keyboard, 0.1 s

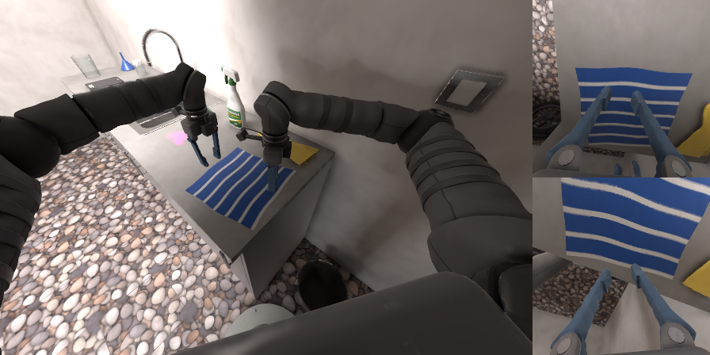R 22 432 380, 0 100 0, 15 0 99, 40. L -202 428 487, 0 100 -1, 63 1 78, 40. Camera 516, 0 74 67, 100 0 0

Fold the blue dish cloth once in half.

R> a2 f11 w3 e6 L> f11 w8 q2
